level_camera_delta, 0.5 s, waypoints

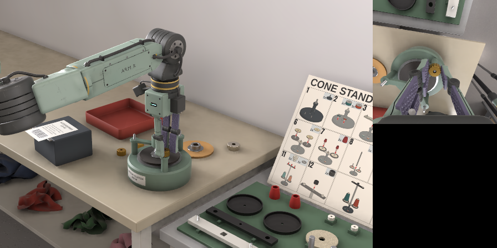R -37 655 1303, 0 100 0, -57 0 -82, 23. Base. Camera 1571, 1 42 91, 100 -2 0

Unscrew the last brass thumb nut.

R500500500500365500492 B500500500
